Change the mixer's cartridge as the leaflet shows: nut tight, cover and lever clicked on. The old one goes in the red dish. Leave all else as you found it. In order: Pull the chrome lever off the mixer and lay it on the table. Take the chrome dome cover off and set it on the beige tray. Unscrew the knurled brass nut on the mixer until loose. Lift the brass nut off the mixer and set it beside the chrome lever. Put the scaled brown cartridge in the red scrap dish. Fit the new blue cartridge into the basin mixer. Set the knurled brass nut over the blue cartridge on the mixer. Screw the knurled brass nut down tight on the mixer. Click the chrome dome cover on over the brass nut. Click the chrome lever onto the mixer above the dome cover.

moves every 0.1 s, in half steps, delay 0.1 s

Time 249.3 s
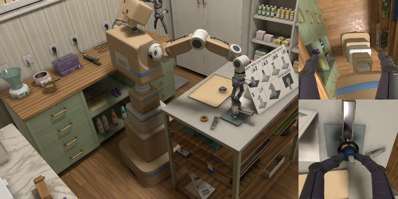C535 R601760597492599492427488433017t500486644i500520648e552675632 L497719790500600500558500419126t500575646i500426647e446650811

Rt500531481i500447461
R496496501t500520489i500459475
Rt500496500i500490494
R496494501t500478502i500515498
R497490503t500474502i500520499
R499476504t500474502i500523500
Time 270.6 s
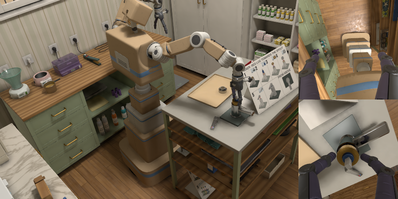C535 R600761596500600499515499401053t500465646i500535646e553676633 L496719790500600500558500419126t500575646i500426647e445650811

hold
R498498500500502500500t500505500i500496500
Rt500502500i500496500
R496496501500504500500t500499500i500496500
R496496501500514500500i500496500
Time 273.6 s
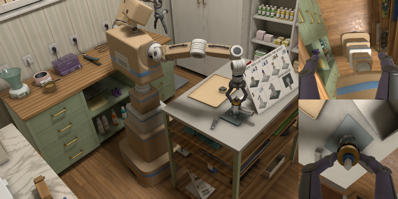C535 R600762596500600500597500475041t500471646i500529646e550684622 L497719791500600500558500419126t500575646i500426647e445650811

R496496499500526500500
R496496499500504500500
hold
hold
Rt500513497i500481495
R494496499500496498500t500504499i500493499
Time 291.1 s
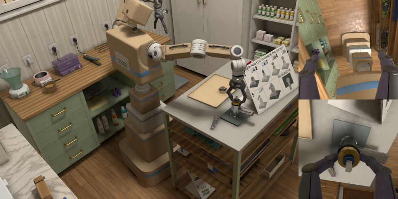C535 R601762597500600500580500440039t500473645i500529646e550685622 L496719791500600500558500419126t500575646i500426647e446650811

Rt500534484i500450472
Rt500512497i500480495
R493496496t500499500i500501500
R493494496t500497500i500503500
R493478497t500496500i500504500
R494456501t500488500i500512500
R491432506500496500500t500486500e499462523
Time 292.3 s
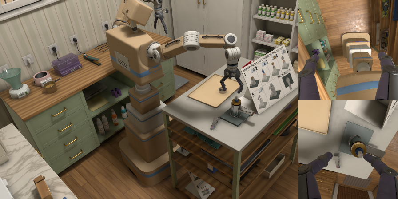C535 R593747605501600499587499452068t500457646i500542646e541670621 L496718791500600500558500419126t500575646i500426647e445650811

R457524598500468502500e469492482
R473532598500470502500e498506492
R488538599502472501500
R500542597502472501500
R508546599502472501500
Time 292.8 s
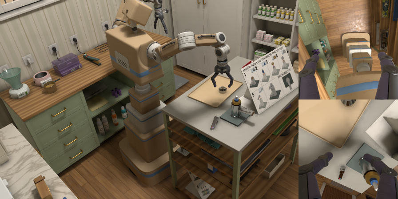C535 R586755630500600499598500478068t500457646i500542646e534668616 L497719791500600500558500419126t500575646i500426647e446650811

R516546595502476500500
R523550591502478500500
R526552586502480500500
R524550577502482500500
R519546565502484500500
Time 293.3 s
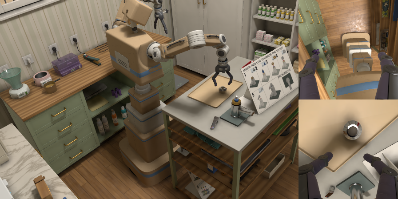C535 R591769654499600498600501499068t500457646i500542646e548672628 L497719791500600500558500419126t500575646i500426647e446650811

R512542551502488500500
R505534540503492497500
R501520522503496497500
R498506509502498500500
hold
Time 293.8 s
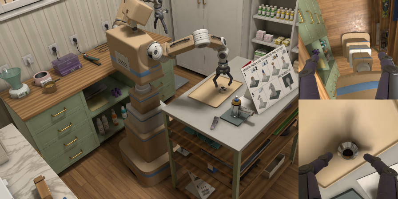C535 R594778665500600499600500507068t500457646i500542646e556676637 L497719791500600500558500419126t500575646i500426647e446650811

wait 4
R498496499
hold
hold
R495508497
R495520495500498498500
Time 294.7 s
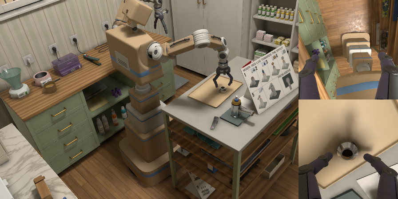C535 R594778665500600500600500507068t500457646i500542646e556677637 L496719791500600500558500419126t500575646i500426647e446650811

R494526493
R495526497
R496522499
R496516499
R496508501
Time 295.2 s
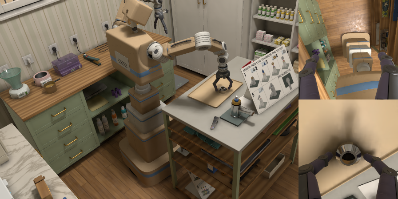C535 R593786664500600499600500508068t500457646i500542646e558680637 L497719791500600500558500419126t500575646i500426647e446650811

R498502500
R498500500
hold
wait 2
Rt500505500i500495501
hold
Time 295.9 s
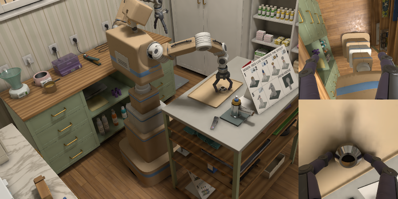C535 R594787664500600500600500508068t500457646i500542646e558682637 L496719791500600500558500419126t500575646i500426647e446650811

Rt500505500i500495500
Rt500505500i500495500
Rt500505500i500495500
Rt500505500i500495500
Rt500501500i500499500
Rt500518495i500473492
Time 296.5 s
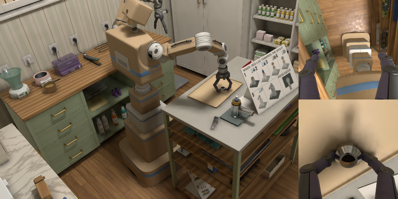C535 R594787664500600500600500508052t500466646i500535647e558682637 L496719791500600500558500419126t500575646i500426647e446650811

Rt500536486i500450476
Rt500546476i500439460
R496486499
R493466497500502500500t500546476i500439460
R485450487500506500500t500545477
R472438467500512500500i500438459
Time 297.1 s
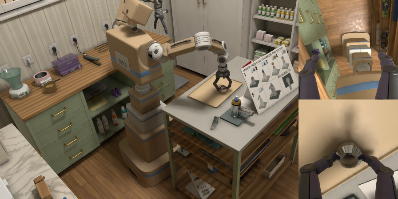C535 R593783663500600500600500507047t500469645i500533646e557680636 L497719791500600500558500419126t500575646i500426647e446650811

R464430451500518500500
R463428437498520500500
R467430430498518500500
R473430426498518500500
R482430420499520502500e450474470
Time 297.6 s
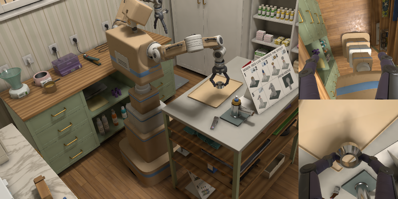C535 R586767650501600500600499493047t500469645i500533646e544675621 L496719790500600500558500419126t500575646i500426647e446650811

R491434418499520502500e456466488
R501436416498520500500e464456504
R511442415498518500500e479460515
R521446413498518500500
R530454415498520500500
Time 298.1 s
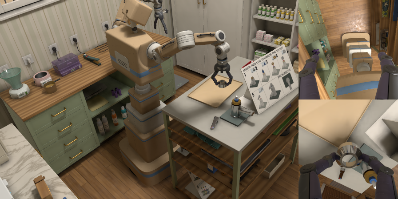C535 R586750626500600500597500475047t500469645i500533646e532666617 L496719791500600500558500419126t500575646i500426647e446650811

R537464413498520499500
R542476416498518499500
R540488423498514499500
R536502432498512499500
R524514445498510499500
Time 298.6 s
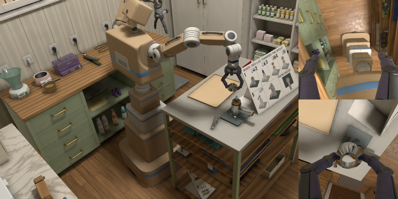C535 R597744604500600500591500459047t500469645i500533646e542667625 L497719791500600500558500419126t500575646i500426647e446650811

R515520458498508499500
R504516472
R499506488
hold
hold
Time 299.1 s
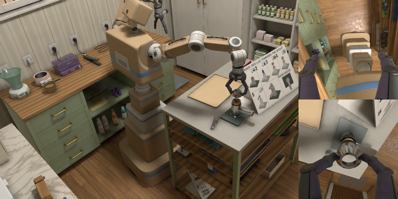C535 R600748596500600499590500455047t500469645i500533646e549675627 L496719790500600500558500419126t500575646i500426647e445650812

R497498503500502500500
hold
hold
R494500499
R492508500498500500500
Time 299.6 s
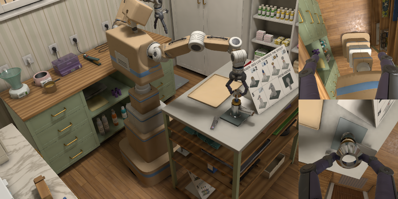C535 R600748596500600499589500455047t500469645i500533646e549675627 L497719791500600500558500419126t500575646i500426647e446650812

R492518502
R494526501
R496532501
R496534501
R496530501
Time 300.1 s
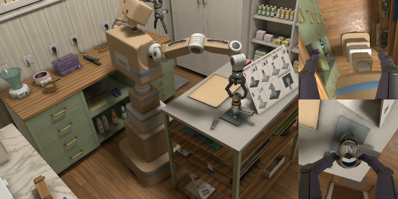C535 R600754596500600499589500455047t500469645i500533646e549677625 L496719791500600500558500419126t500575646i500426647e446650812

R496526501
R494520501
R496510501
R496502501
hold
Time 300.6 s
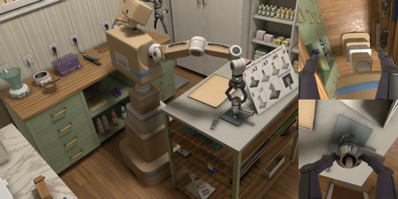C535 R600762596500600499589500455047t500469645i500533646e549680622 L496719791500600500558500419126t500575646i500426647e445650812

hold
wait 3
R495498503
hold
R494496501
hold
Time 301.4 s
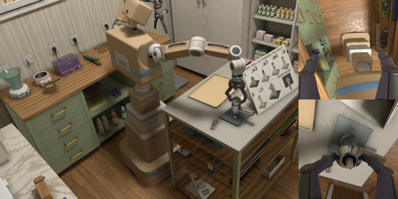C535 R600762596500600499589500455047t500469645i500533646e548680622 L496719791500600500558500419126t500575646i500426647e446650812

hold
R496498501
R496500501
R496502501
R494502501
R494506501
R494512501
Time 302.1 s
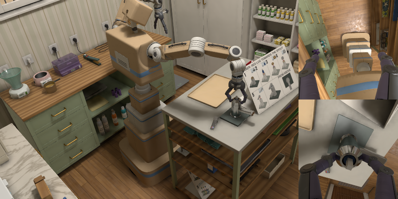C535 R600763596500600498589499455047t500469645i500533646e548681621 L497719790500600500558500419126t500575646i500426647e446650812

R496518501
R496524501
R496524501
R496526501
hold
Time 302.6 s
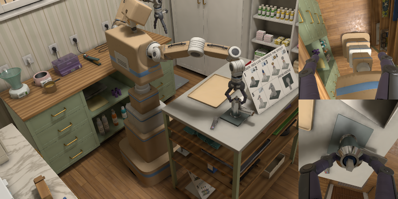C535 R600763596501600498589499455047t500470644i500534645e549682621 L496719791500600500558500419126t500575646i500426647e446650811

R496524501
R496514501i500438461
R496504501
R497498503
R497492503
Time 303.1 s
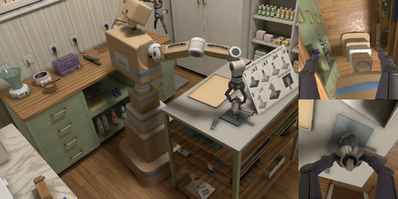C535 R600763596500600498589499454047t500470644i500534645e549682621 L496719791500600500558500419126t500575646i500426647e446650811

R497490503
hold
hold
Rt500525492i500463487
Rt500500499i500499500
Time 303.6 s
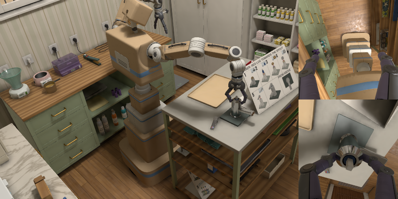C535 R600763596500600498589499454047t500470645i500534646e548681621 L497719790500600500558500419126t500575646i500426647e446650812

R497490503t500498500i500502500
R495486503t500497500i500503500
R495474503t500494500i500505500
R494458501t500492501i500505501
R494434499t500494501i500503500
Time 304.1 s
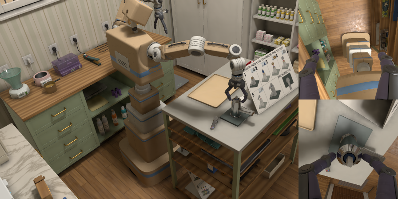C535 R600759596500600498589499455059t500463645i500539646e548680622 L496719791500600500558500419126t500575646i500426647e445650812

R490424494501500498500t500498501i500501500
R469462472509500496500i500499500
R444516451517500492500e458512442
R430552453519500492500e434524419
R428566472515500493500e424526421
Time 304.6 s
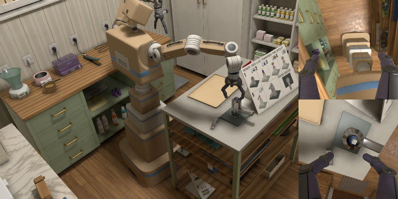C535 R592753589504600507589499454064t500460646i500540647e543676618 L497719791500600500558500419126t500575646i500426647e446650811

R427570494513500495500e418526431
R430566508511500495500e423526444
R433560513509500496500
R440552514509500496500
R451542511507500496500
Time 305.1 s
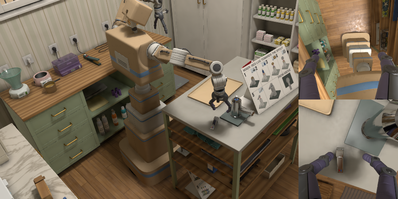C535 R575771589510598518589500455063t500460646i500540647e521683601 L496719791500600500558500419126t500575646i500426647e446650812

R464530506505500497500
R478516503
hold
R496496501
hold
R498498500t500505500i500495500
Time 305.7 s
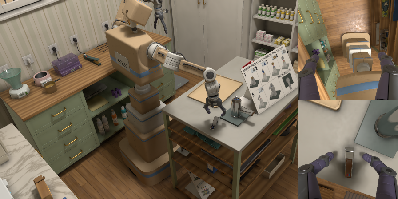C535 R569777590511597521589499455063t500460646i500540647e513686597 L497719791500600500558500419126t500575646i500426647e446650811

R500508498t500504500
R501522496t500518496i500473494
R501528496t500505500i500495500
R499530496t500504501i500497501
R498526499t500511498i500485496
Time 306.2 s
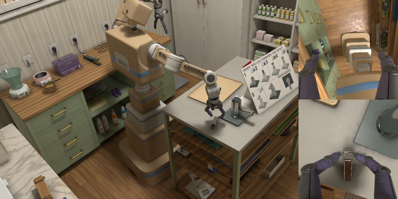C535 R569781589511597521589500455034t500473644i500523644e515688597 L496719790500600500558500419126t500575646i500426647e446650811

R496520501t500501501i500501501
R496510501498500500500
R496506501i500510503
R498500500500500500500i500505501
Rt500499500i500501500
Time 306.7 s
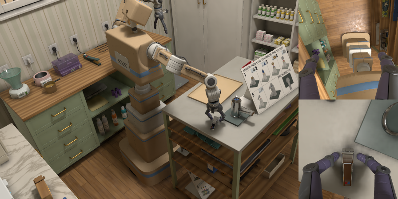C535 R569787589511597521589500455039t500472646i500527647e516691596 L496719791500600500558500419126t500575646i500426647e446650811

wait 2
Rt500506500i500495500
hold
Rt500506500i500495500
Rt500506500i500495500
Rt500506500i500495500
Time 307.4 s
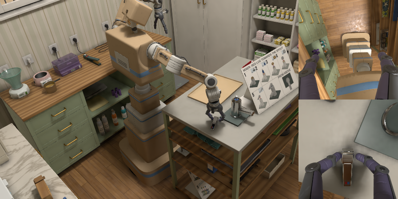C535 R569787589511597521589500455030t500477646i500523647e516691596 L496719791500600500558500419126t500575646i500426647e446650811

Rt500506500i500495500
Rt500507497i500491497
Rt500523488i500466482
Rt500537476i500449462
Rt500541470i500444452
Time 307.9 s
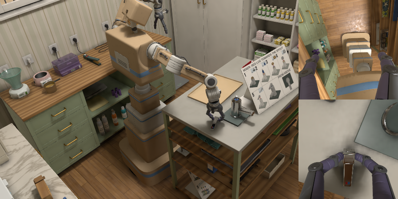C535 R569787589511597521589500455020t500483646i500520646e516691596 L496719791500600500558500419126t500575646i500426647e446650811

R498488500t500540472
R499468502500498500500
R500444502498490500500
R507422504496476501500
R518410506493464504500
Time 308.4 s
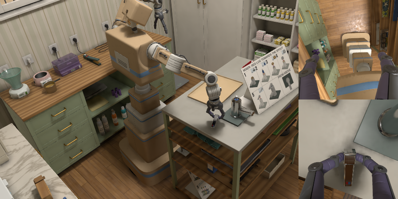C535 R570781589510597521590500457018t500485644i500520646e516688597 L496719790500600500558500419126t500575646i500426647e446650811

R531408509491454504500
R544410512488444503500
R551420515488440501500
R555428516487436499500
R561438517487432497500
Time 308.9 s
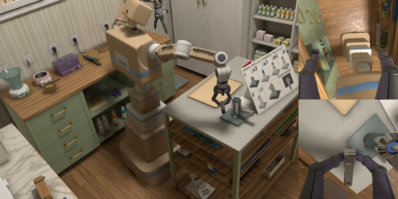C535 R579758591500599513600500500018t500485644i500520646e530674609 L497719791500600500558500419126t500575646i500426647e446650811

R562450519488434494500
R559464517490440494500
R552478513492448494500
R543492510492458494500
R528500508495472495500
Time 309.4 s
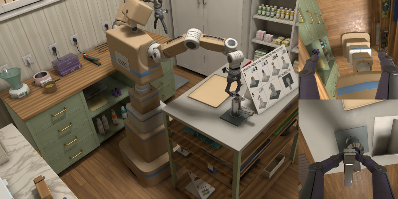C535 R596747595499600503583499555018t500485644i500520646e544670625 L497719791500600500558500419126t500575646i500426647e446650811

R511498504
hold
R496496501500500498500
hold
hold
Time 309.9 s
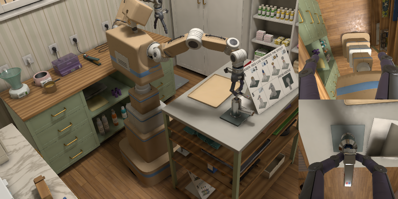C535 R600748596501600501576499565018t500485644i500520646e546670627 L496719790500600500558500419126t500575646i500426647e445650812

R496496499499500496500t500538474i500444452
R493498497
R493502497
R496506499
R496508501
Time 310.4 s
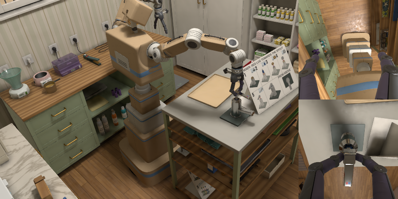C535 R600748596503600500576498566018t500485644i500520646e545670626 L496719791500600500558500419126t500575646i500426647e446650812

R497510503
hold
R496498501
R496496501
hold
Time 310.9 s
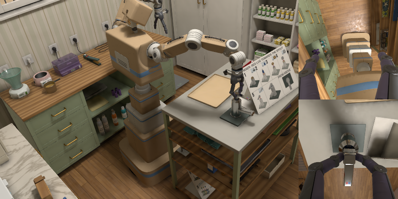C535 R600751596502600500576498565018t500485644i500520646e545671625 L496719790500600500558500419126t500575646i500426647e446650812

R496498501
R496502501
R496508501
R496508501
R496508501
R496510501
